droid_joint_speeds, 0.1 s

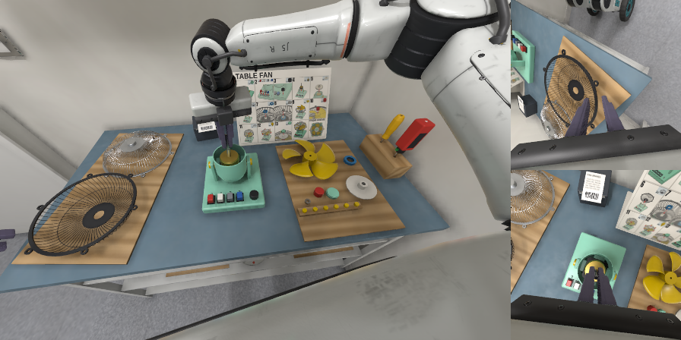R joints 109 15 -106 83 -83 76 64, 546 -43 198, 23 1 -97, 4 -100 0, 8. L joints 100 81 -119 61 135 -72 -3, 446 549 99, 27 -47 -84, -41 73 -54, 29. Torso joints 390. Base. Head -15 50. Camera 145 -21 535, 62 -17 -76, -27 -96 0

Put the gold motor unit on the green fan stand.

[-0.01, -0.04, 0.00, -0.06, 0.00, 0.00, -0.02, 1.00, -0.01, -0.01, 0.00, -0.01, 0.01, 0.00, -0.01, 0.77, 0.000, 0.000, 0.000, 0.00, 0.00, 0.00]
